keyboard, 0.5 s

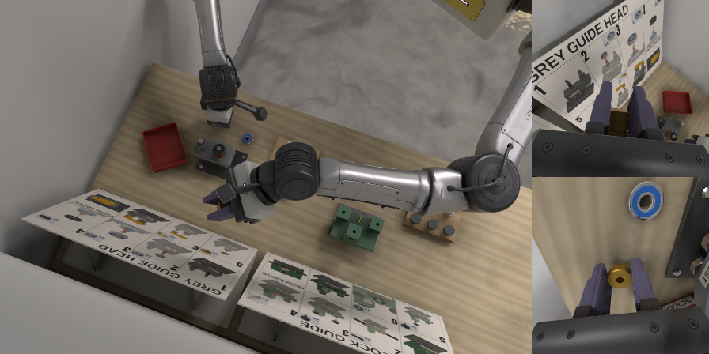R -109 1201 560, 0 100 0, -18 0 -98, 26. L -93 916 249, -80 56 -21, -25 0 97, 22. Camera 1237, 0 95 32, 100 0 0

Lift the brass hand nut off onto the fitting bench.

R> a1 f20 w1 e1 z12 L> x21
